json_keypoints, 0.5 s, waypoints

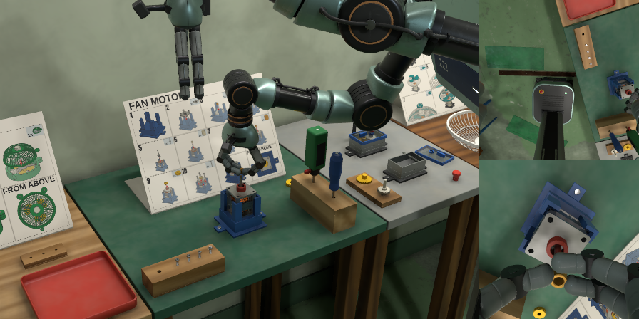R 480 -325 148, -3 -7 -100, 83 -56 1, 3, tips 0 -13 130, 12 3 128, -12 11 131. L 638 -15 545, 0 -1 -100, 1 -100 1, 126, tips 0 75 145, 12 -74 147, -12 -74 147. Base. Camera 744 1022 964, -17 -85 -49, -98 18 1
{"right": {"points": [484.0, -316.1, 268.0, 470.6, -318.7, 148.3, 489.5, -331.4, 148.6], "thumb": [0.0, -12.9, 130.0], "index": [11.5, 2.6, 128.0], "middle": [-11.5, 11.3, 131.5]}, "left": {"points": [637.6, -13.9, 665.3, 639.0, -87.7, 545.8, 637.2, 58.4, 544.9], "thumb": [0.0, 75.1, 145.5], "index": [11.5, -74.0, 146.6], "middle": [-11.5, -74.0, 146.5]}, "base": [0.0, 0.0, 0.000]}

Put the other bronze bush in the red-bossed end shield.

{"right": {"points": [486.0, -314.5, 257.5, 473.5, -316.9, 137.8, 490.2, -328.0, 138.0], "thumb": [0.0, -7.9, 126.4], "index": [11.5, 3.0, 128.0], "middle": [-11.5, 1.3, 125.5]}, "left": {"points": [637.9, -13.9, 665.1, 639.3, -87.8, 545.7, 637.5, 58.3, 544.6]}, "base": [0.3, 0.5, 0.000]}
